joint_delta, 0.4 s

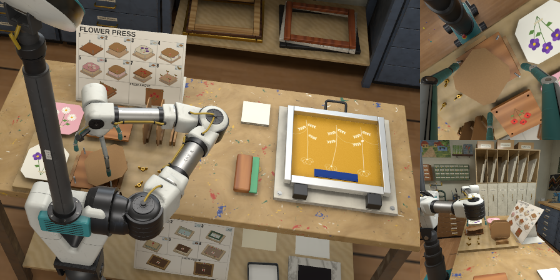R joints 92 26 -77 133 95 -99 78, 401 22 106, 3 2 -100, 88 48 4, 166, tips 0 -89 200, 78 45 200, -78 45 200. Torso joints 307. Base. Camera -742 -409 1695, 62 3 -78, 12 -99 6

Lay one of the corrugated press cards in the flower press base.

R588428406500507492653509t500495500i504503500m496502500 B500500500
